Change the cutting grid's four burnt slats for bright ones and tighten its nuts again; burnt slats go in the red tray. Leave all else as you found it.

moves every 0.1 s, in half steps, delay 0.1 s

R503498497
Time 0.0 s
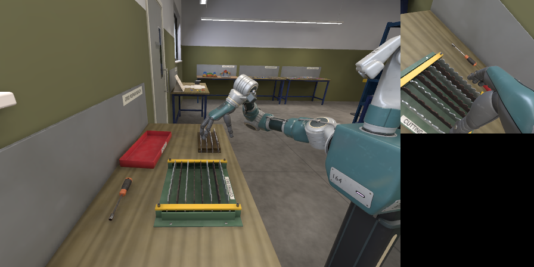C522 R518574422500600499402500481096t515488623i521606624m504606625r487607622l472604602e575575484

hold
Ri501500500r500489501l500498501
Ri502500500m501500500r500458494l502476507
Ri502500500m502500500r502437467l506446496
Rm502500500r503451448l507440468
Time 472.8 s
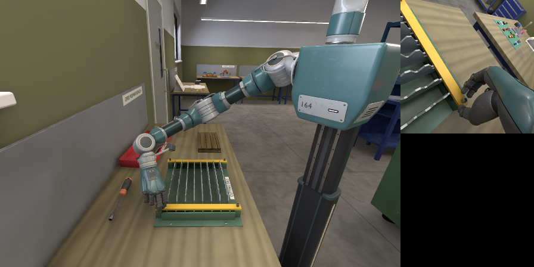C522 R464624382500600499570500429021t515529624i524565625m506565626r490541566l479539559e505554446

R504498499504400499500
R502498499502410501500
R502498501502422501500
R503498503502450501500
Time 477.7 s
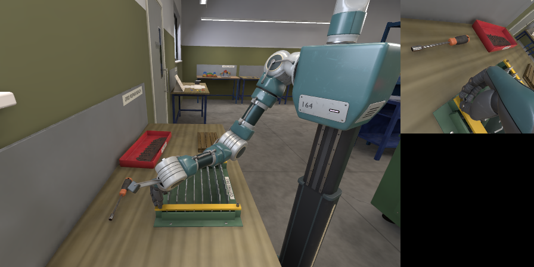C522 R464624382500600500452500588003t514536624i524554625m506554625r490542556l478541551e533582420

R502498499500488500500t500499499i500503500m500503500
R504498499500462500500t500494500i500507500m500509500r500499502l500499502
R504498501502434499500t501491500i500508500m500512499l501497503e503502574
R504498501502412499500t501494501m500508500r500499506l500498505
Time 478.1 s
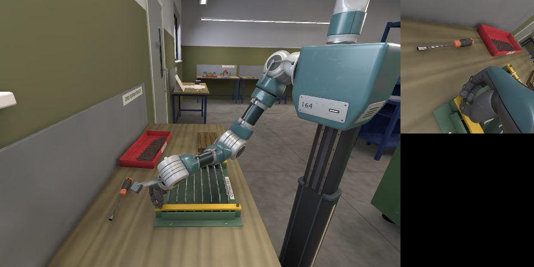C522 R464624382500600501430499571017t514530624i524561625m506563625r490541558l479540553e534583429

R504500501499400498500t501499500m501502500r500499504
R504500499499394498500l501499503e491470617
R504500499499394498500r500500502l501500502
R504498499499394498500r500500502
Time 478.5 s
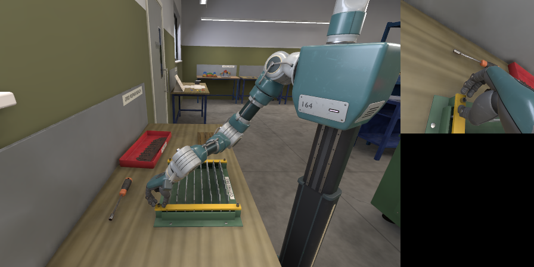C522 R464624382500600501400500502021t515529624i524564625m507565625r490540563l479538557e533577452

R504498499499394498500i500501500r500500502l500500501e463430594
R504498499499398498500r500500502l500500501
R502498499498402499500r500500502l500500501
R502498499498410499500i500501500l500501501
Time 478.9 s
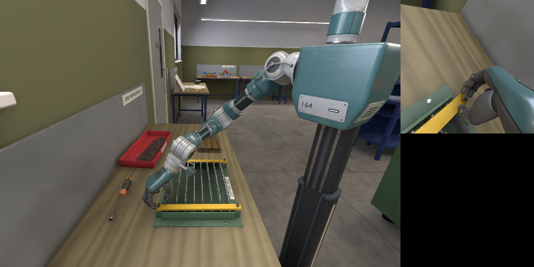C522 R465624382500600502421501439021t515529624i524565625m507565625r490540565l479538558e524562468

R499498502498420501500t500505499i499498500m500498499
R498496501500424500500t501510497i499496499m499495498r500500497l501501498
R500496500499426498500t501512497i499494499m499494498
R501496498499422498500t499495501i500502500m500502501r500500501l500500501
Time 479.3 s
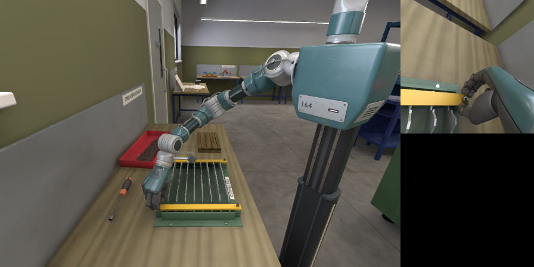C522 R465624382499600501470501404011t516536622i523562624m506562624r490540564l479540558e515553468

R501498498499416498500t499491503i501504501r500500502
R503498497499416498500t499490503
R503498497500420500500t500496501r500500501
R504496499500442500500t500499500
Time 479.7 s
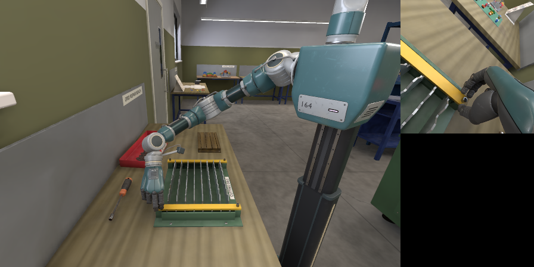C522 R465624382500600500530500405021t515528625i524565625m506564625r490540565l478539559e509554457

R502498499500474500500i500499500
R502498501500494500500t500501500
hold
Rt500501500
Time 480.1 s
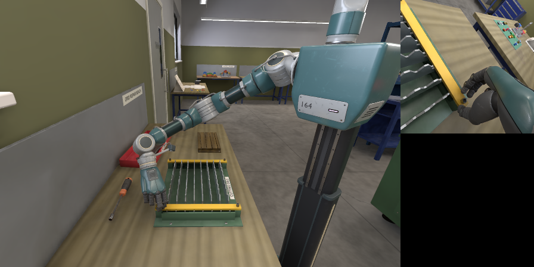C522 R465624382500600500548500412021t515529625i524565625m506565625r490540566l478539559e508554454

R501500498500496500500t500506500i500495500m500496500
R501500498500492500500
R504500499501488502500t500505500i500495500m500496500
R502500501502486501500t500505500i500495500m500496500
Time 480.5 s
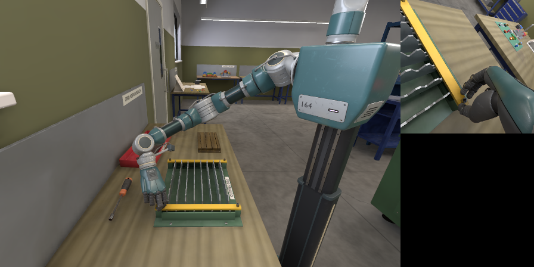C522 R465624382500600500551500414012t515534625i524560625m506561625r490540566l478539559e508554452

R502500501502490499500t500505500i500495500m500496500
Rt500505500i500495500m500495500
R504500499500502500500t500500499i500495500m500495500
R504500499500504500500t500503499i500497500m500499500
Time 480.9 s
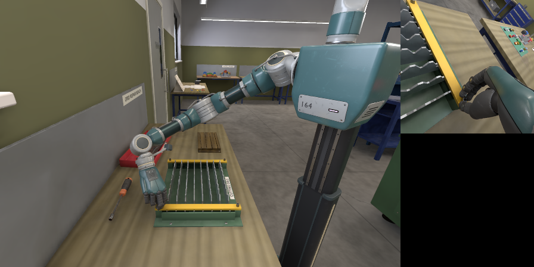C522 R464624382500600500556500417004t515537625i524555626m506557625r490540566l479539559e507554451

R504500501500522500500t500509497i499498499m500499499r500500499l500500499
R504500501501550502500t501516495i499497498m500497497r500500497l500500497
R504500499499574502500t502518494i498496498m499495497l501500497
R504500499499588502500t503516495m499494497r500500497
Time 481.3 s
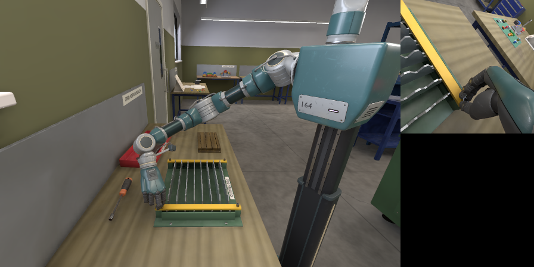C522 R465624382500600501533501406001t514539624i524553625m506556625r490540564l478539558e511555459

R503500497499588502500r500500497l501501498
R501500496499582502500t503513495i499495498m500493497r500500497l501501498
R501500496498574501500r500500497l500500498
R501500496498570501500r500500497l500500498
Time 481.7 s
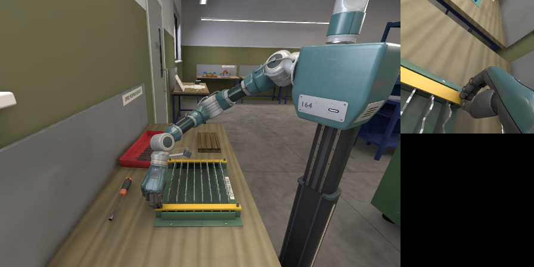C522 R465624382500600501465501406000t514539624i523552625m506555625r490540560l479540555e517554469

R503500495499570502500
R503500495499574502500t503515495i499496499m500495498r500501498l500501498
R501500496501584502500
R501500496501592502500
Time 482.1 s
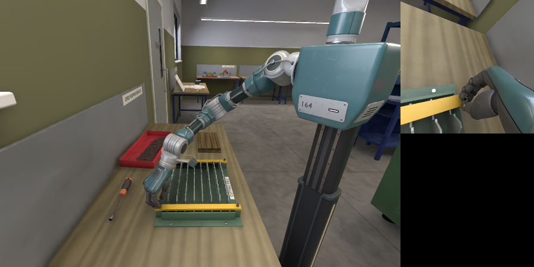C522 R465624382500600500426500433000t510539624i524551625m506555625r491540558l479541552e523562468

R501498498499598502500t507515495i499497498r499501499l500501499
R501500498499598502500
R499500498501590502500i498495498m500494497r499501499
R499498498502580501500
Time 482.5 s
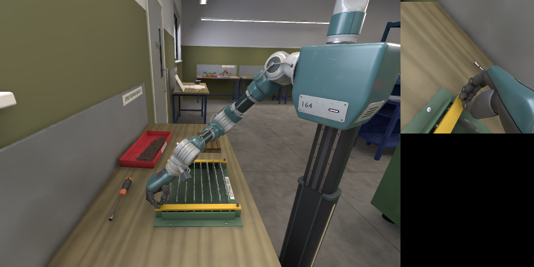C522 R464624382500600499400500497000t509541623i524551624m506556625r490541557l478542551e531576453

R499498498502558501500e505522440
R502498499501528502500m499493497r500502499
hold
hold
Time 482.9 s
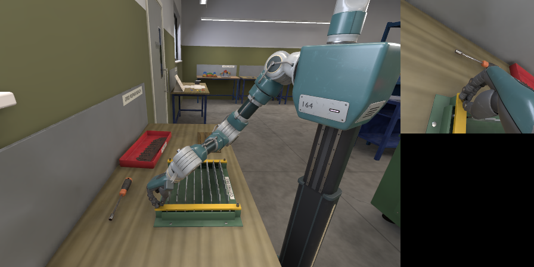C522 R464624382499600500405499531000t509540623i523551625m506556625r490543556l478542551e532579446

R500498500t505508498i499497499m500496498
Rt502503499i500499499m500499499
Rt500499500i500501500m500501500r500499500
R501498502500498500500t500499500i500501500m500502500
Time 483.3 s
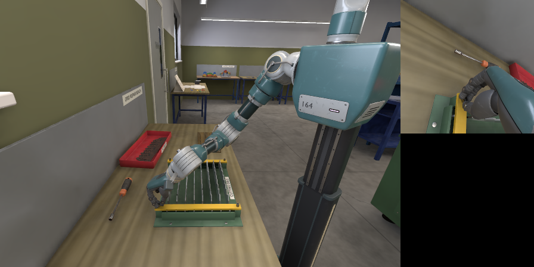C522 R464624382499600500405500531000t508539624i523552624m506556625r490543556l478542551e532579445

R501496502500496500500t501499500i500502500m500502500
R502498501502490499500t501499500i500503500m500503500
R504498501502462499500t502495500i500507500m500506500r500500501l500499501
R504500499499432498500t505491500i500512500m500507500r500499502l500500503
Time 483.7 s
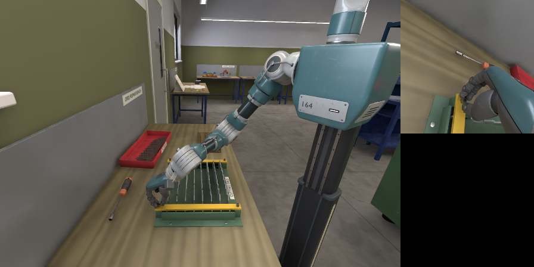C522 R464624382500600501402500518007t509536624i523556625m506560625r490542556l478542551e531578449

R504500501499410498500t505492500i500509500m500504500r500498506l501498505e476448588
R504498501499398498500t504496500r500499504l500499503
R504498499500404500500i500501501l501498504
R504498499500420500500r500500502
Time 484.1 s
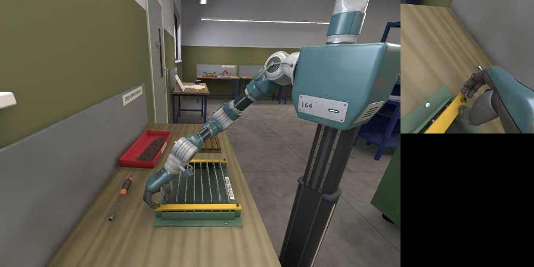C522 R464624382500600501417500445021t514528624i523565625m506564625r490541561l478539557e525565466

R504498499498452501500l501499503
Rr500500502
R504498499r500500502
Rr500500502l500500501
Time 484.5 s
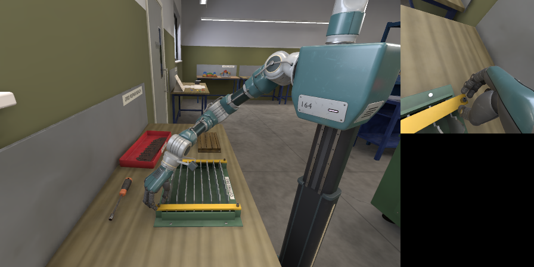C522 R464624382499600500425499433021t514528624i523565626m506564625r490541564l479539559e523561469

R502498499500496500500t501502501i500496500m501498501r500500502
R504500499501478498500t501504501i500494500m501496501
R504500499501462498500t501505500i500494500m500495500
R502500499500454500500t500506500i500494500m500494500
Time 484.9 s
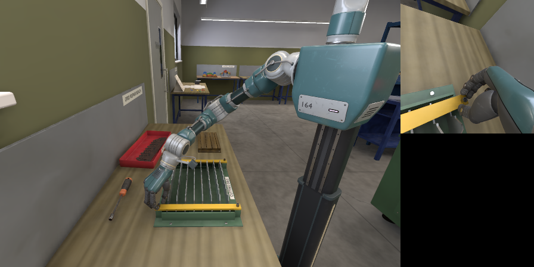C522 R465624382500600501436501423013t515532625i523560626m506561626r490540566l479539560e520558470

R502500499500456500500t500506500i500494500m500494500
R502500499500472500500t500505500i500493500m500494500
Rt500501499i500499499m500494499
R504500501500502500500t500505498i499496498m500499499
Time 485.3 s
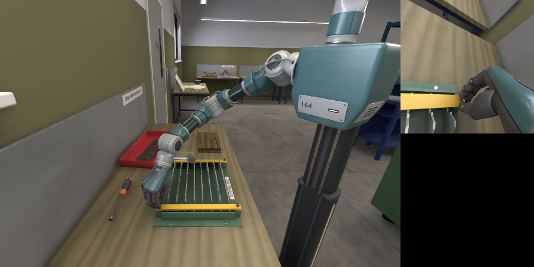C522 R464624381500600500454500411004t515535625i524555626m506554626r490540566l479539560e517554470

R504500501500510500500t501511496i499495497m500498498r500500498l500501498
R504500499500534500500t501512497i499493498m499497498r500500497l501500497
R505500496500562500500r500500497l501501497
R505500496500584500500t503512496r500500497l501501497
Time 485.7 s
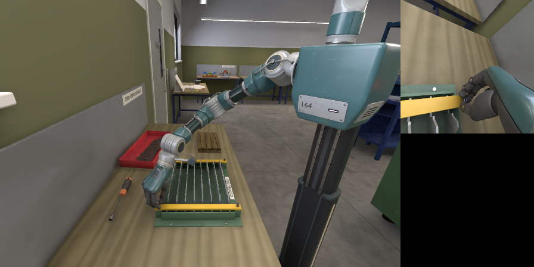C522 R464624382500600500434501425003t511536624i525556626m506554625r490540563l479539557e520558470

R503500497501598502500t505513496i497492497m500495498r500500497
R503500497501606502500t507514496i497491497r500500497l500500498
R501500498499608502500t507513496m500494497r500500497l500500498
R500500500501606504500t505512496l500500498
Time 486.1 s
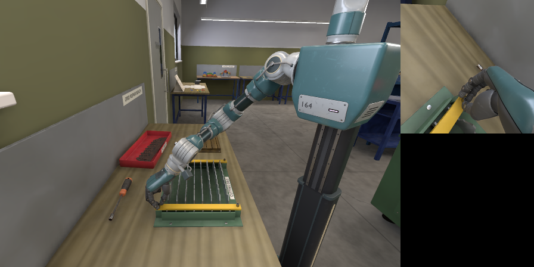C522 R464624381501600499400501491001t510539624i525554626m506556626r490540559l479540554e529573457

R501500502502604501500i497494497r500501498l500501498e515546397
R499500504501594502500r500501498l500501498
R500500500501578502500
R502500499502546499500t504510496i499498499r499501499l500501499
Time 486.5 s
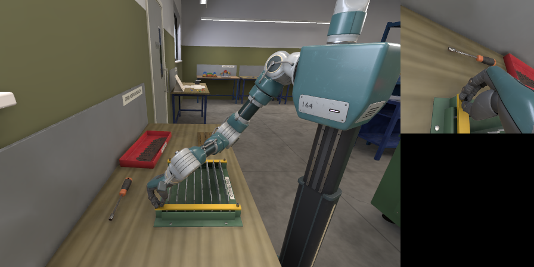C522 R464624382500600500419500559000t510539623i523551624m506556625r490541557l478541552e532581437

R502500501502516499500t504512496i499497499m500492496
Rr500501499
Rt503512496i499498499r500501499
Rm499492496
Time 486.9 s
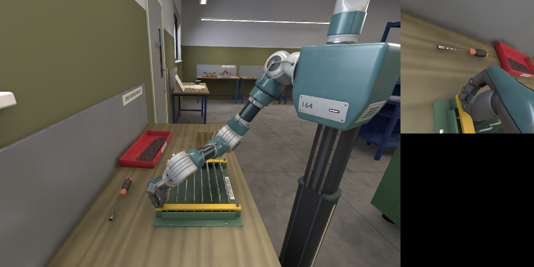C522 R464624382500600500421500562000t510539623i523551624m507555625r490543556l478542551e532581434

Rt502509497m499494497
R502498501500500500500t501503499i500499500m500498499
Rt500499500i500501500m500501500
Rt500499500
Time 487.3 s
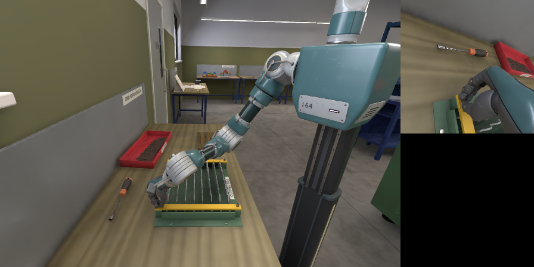C522 R464624382500600500421500562002t510537623i523551624m507557625r490543556l478542551e532581434

Rt501498500i500502500m500502500
Rt501498500i500503500m500502500
R504496501500498500500t501494500i501509500m500506500r500499502l500499501
R504484499500488500500t503493501i501512501m500506500r500497503l500500503
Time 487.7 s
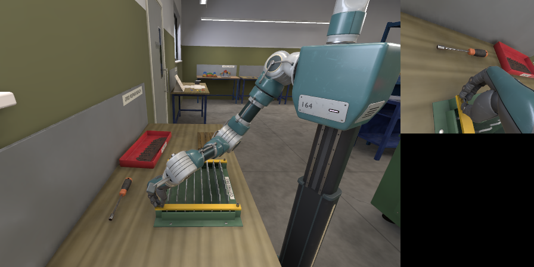C522 R464624382500600500421500561012t511533623i524558624m507561625r490542557l478541552e532581435

R503472497500474500500t503495501i500510501r500498506l501498505
R501478498500448500500t503498501i499504501r500499504l500499503
R502492501500422500500r500500503l501498504e489472589
R504498501500410500500r500500502e486460600
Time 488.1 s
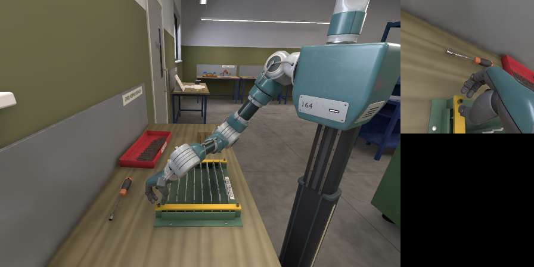C522 R464620382500600501402500521020t514529625i524565625m507564625r490540562l478539557e530578446

R504500501499408498500t501500500r500500502l501499503
R504500499499408498500r500500502
R504500499499410498500r500500502
R504498499499410498500r500500502l500500501
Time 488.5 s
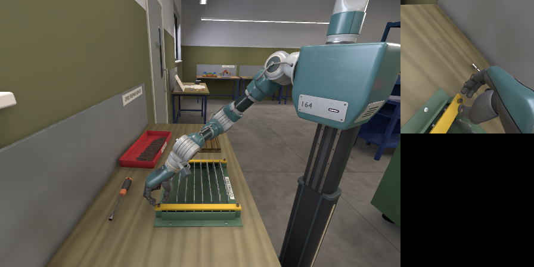C522 R464620382500600501407501462020t515529625i523564625m507564625r490540565l479539559e526567464

R504498499499410498500
R502498499498414501500e455430532
R500498500498422501500
R499496502499426498500
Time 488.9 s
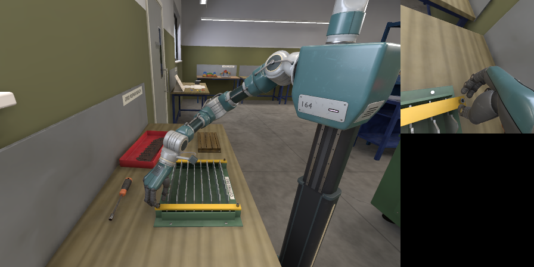C522 R465621382500600502454501411020t515529625i523564625m507564625r490540566l479539560e518554471

R500496500499428498500
R502498499499426498500
R501498498499418498500
R501496498498412499500
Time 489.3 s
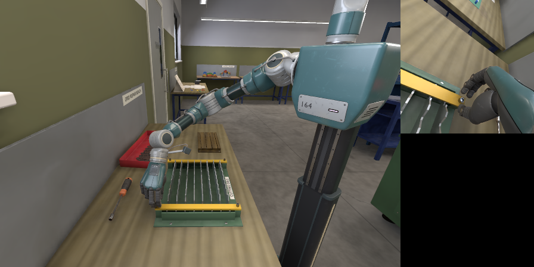C522 R465621382500600502502502400020t515529625i523564625m507564625r490540566l479539560e512551465

R503496497498410501500
R503498497500408500500
R504498499502408499500
R502498499502408499500
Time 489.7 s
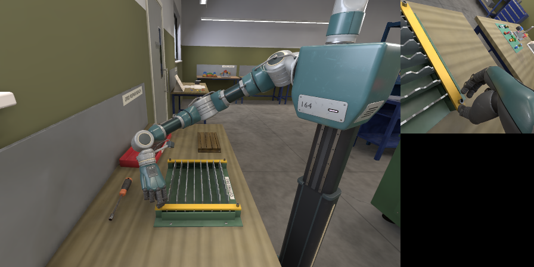C522 R465621382500600500571500429020t515529625i523564625m507564625r490540566l479539560e505552449

R502500499502408499500e463478404
R502498499502418499500
R501496502502452501500
R502498501502482501500
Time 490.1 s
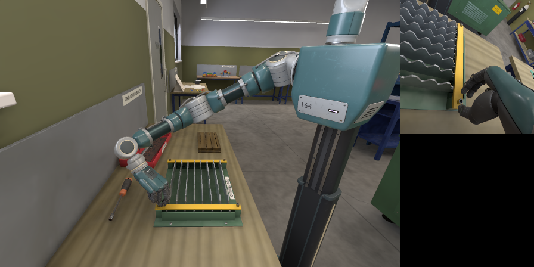C522 R464621381500600500595500469020t515529625i523564625m507564625r490540566l479539560e499549434

hold
hold
hold
hold
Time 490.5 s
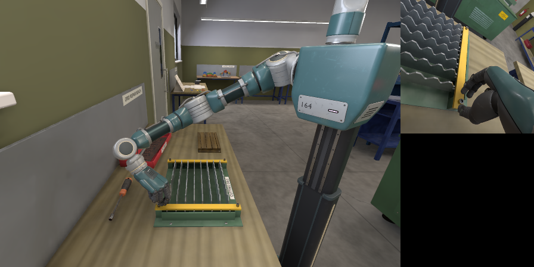C522 R464621382500600500595500470020t515529625i523564625m507564625r490540566l479539560e499548433

hold
R504500499
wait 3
Rt500498500i500503501
Rt500489502i499514503m499490492
Rt500475502i497528502m498481475
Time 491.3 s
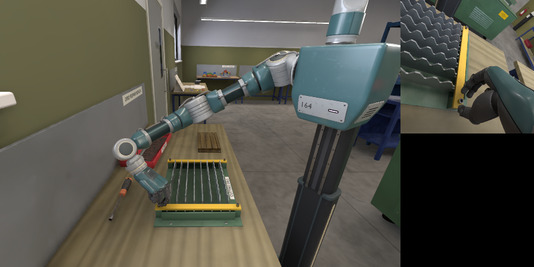C522 R464621381500600500595500470024t515526625i523570627m506561623r490540566l479539560e499549433

Rt500466499i493534498m499482460
Rt500470496i494525495m500491465
Ri495513496m501499477
Rm501499492
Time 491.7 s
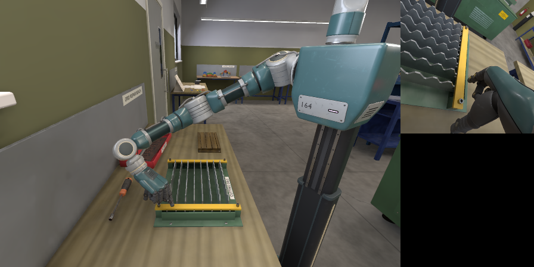C522 R464621381500600500595500470069t515489623i516604624m506544578r490540566l479539560e499549433

Rm501500495
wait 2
Rt501503501i500499500
R502500499500498500500t501512502i500494502
R501502498500496500500t500515501i499489501
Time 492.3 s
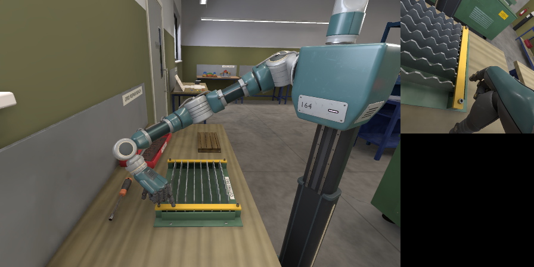C522 R464621382500600500596500471067t515492624i515604624m507543574r490540566l479539560e499549433

R503504497500496500500t500514497i500485499
R504502499500496500500t500511492i500488496
R504502499500494500500t501512484i500490489
R504502499501494502500t501509486i501489484
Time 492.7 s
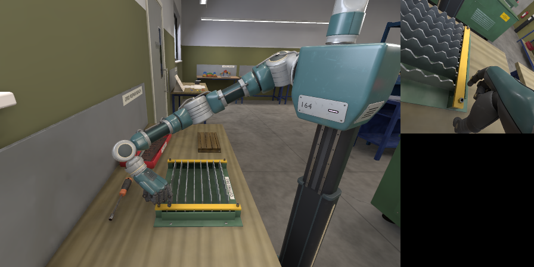C522 R464622381500600500596500473041t516509619i515587622m507543574r490540566l479539560e499549431

R504502499501494502500t500510490i501490487
R504502499500494500500t500511496i501490494
R504504499500494500500t501510499i501490499
R504504499t501505500i501497500
